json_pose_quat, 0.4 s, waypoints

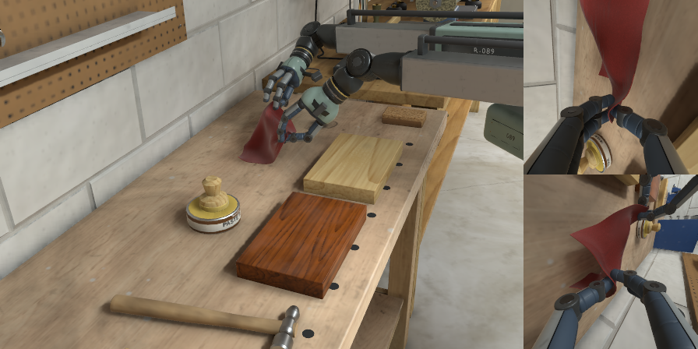R 503 -665 94, 69 47 -55, 37 42 83, 7, tips 0 -5 145, 12 7 147, -12 31 147. L 543 -489 85, 62 -36 -70, -60 35 -72, 0, tips 0 5 145, 12 -3 147, -12 -3 147. Camera 969 613 615, -28 -84 -47, -94 34 -5
{"right": {"position": [0.503, -0.665, 0.094], "rotation": [0.249, 0.355, 0.805, 0.404], "gripper": 0.007, "thumb": [0.000, -0.005, 0.145], "index": [0.012, 0.007, 0.147], "middle": [-0.012, 0.031, 0.147]}, "left": {"position": [0.543, -0.489, 0.085], "rotation": [0.193, -0.458, 0.799, -0.338], "gripper": 0.000, "thumb": [0.000, 0.005, 0.145], "index": [0.012, -0.003, 0.147], "middle": [-0.012, -0.003, 0.147]}}

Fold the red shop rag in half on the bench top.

{"right": {"position": [0.469, -0.666, 0.082], "rotation": [0.228, 0.329, 0.821, 0.407], "gripper": 0.000, "thumb": [0.000, 0.007, 0.139], "index": [0.012, -0.005, 0.142], "middle": [-0.012, 0.031, 0.146]}, "left": {"position": [0.508, -0.491, 0.069], "rotation": [0.182, -0.483, 0.800, -0.306], "thumb": [0.000, -0.005, 0.140], "index": [0.012, 0.007, 0.142], "middle": [-0.012, 0.008, 0.142]}}
